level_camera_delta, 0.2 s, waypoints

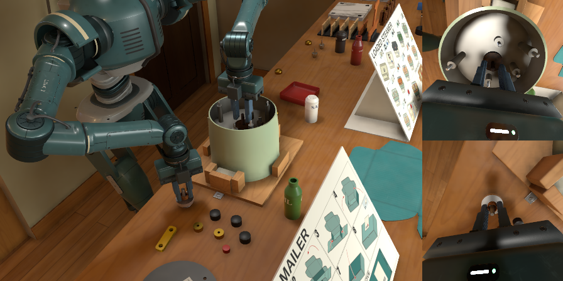R -144 736 758, 0 100 0, 94 0 34, 20. L 27 607 914, 0 100 0, 86 0 -51, 26. Base. Camera 761, -6 60 80, 100 10 0

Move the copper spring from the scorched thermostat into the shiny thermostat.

R500500500500500500510 L500500500500500500474
